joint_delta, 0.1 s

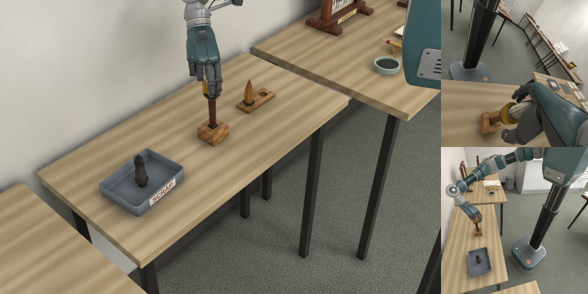R joints 57 41 -69 58 -75 87 70, 528 -229 176, -1 0 -100, -50 86 0, 67, tips 14 6 124, 24 88 126, 6 88 126, -10 40 65, -22 39 59. Torso joints 841. Base. Camera 129 788 892, 27 -71 -65, -94 -33 -3

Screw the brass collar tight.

R501500500499500501500501t500500500i500500500m500500499r500500500l500500500 B500500500
